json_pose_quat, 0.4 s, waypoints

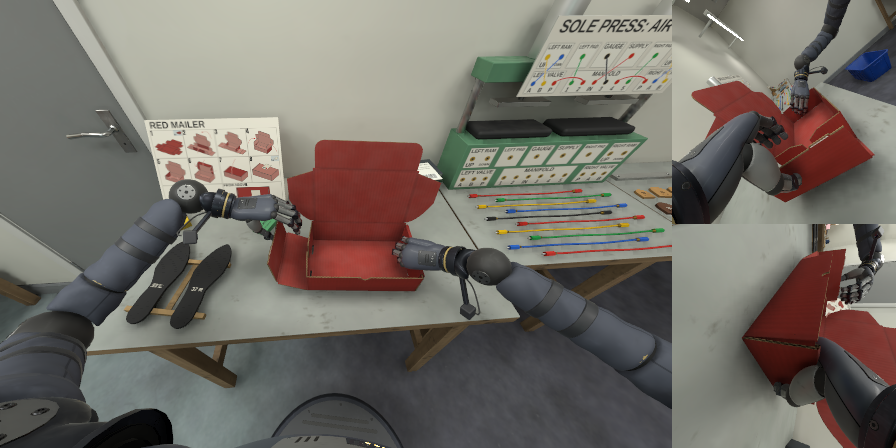R 527 -154 25, 71 3 -71, -4 100 1, 7, tips 13 34 124, 21 55 125, 4 57 124, -12 56 122, -27 55 109. L 495 175 119, 14 -46 -88, -10 87 -48, 56, tips 15 -9 124, 21 -80 125, 4 -81 125, -13 -80 121, -28 -83 110. Base. Head 6 46. Camera 128 9 545, 69 7 -72, 10 -99 0
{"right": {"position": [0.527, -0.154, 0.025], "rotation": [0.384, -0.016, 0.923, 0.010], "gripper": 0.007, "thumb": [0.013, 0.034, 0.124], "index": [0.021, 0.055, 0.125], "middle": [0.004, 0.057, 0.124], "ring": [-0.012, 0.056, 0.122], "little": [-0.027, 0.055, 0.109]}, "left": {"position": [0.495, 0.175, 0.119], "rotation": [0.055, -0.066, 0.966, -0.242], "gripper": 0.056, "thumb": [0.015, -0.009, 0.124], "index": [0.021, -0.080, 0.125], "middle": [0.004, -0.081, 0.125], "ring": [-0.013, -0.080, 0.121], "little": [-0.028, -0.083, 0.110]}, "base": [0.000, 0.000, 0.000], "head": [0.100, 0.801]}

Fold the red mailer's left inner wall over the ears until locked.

{"right": {"position": [0.529, -0.155, 0.015], "rotation": [0.393, -0.016, 0.919, 0.005], "gripper": 0.000, "thumb": [0.015, 0.041, 0.122], "index": [0.021, 0.054, 0.125], "middle": [0.004, 0.058, 0.125], "ring": [-0.013, 0.054, 0.121], "little": [-0.027, 0.054, 0.110]}, "left": {"position": [0.504, 0.112, 0.144], "rotation": [0.057, -0.067, 0.953, -0.292], "gripper": 0.055, "thumb": [0.015, -0.012, 0.124], "index": [0.021, -0.082, 0.125], "middle": [0.004, -0.083, 0.125], "ring": [-0.013, -0.082, 0.121], "little": [-0.028, -0.084, 0.110]}, "base": [0.000, 0.000, -0.001]}
